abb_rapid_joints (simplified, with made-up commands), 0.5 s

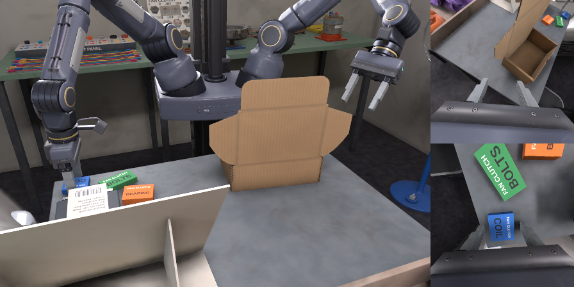R joints 30 41 -4 83 -20 46 -110, 467 -472 18, 0 0 -100, 100 0 0, 75. L joints 47 31 43 94 -5 47 -67, 527 240 186, 29 -55 -79, -84 -54 7, 60. Torso joints 528. Base. Camera 1225 -286 495, -86 19 -47, 22 97 -1
T_ROB_R: MoveAbsJ [30.3,41.5,-3.7,83.0,-19.7,46.1,-110.1], v10, fine, tool0;
T_ROB_R: g_MoveTo 74.5;
T_ROB_L: MoveAbsJ [47.1,31.4,43.4,94.0,-5.1,47.4,-67.0], v10, fine, tool0;
T_ROB_L: g_MoveTo 59.6;
Set_torso [528.5];
Set_base [0.0,0.0,0.0];

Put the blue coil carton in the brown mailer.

T_ROB_R: MoveAbsJ [30.5,42.1,-3.8,82.8,-19.8,45.8,-110.0], v20, fine, tool0;
T_ROB_R: g_MoveTo 65.5;
Set_base [0.0,0.1,0.0];
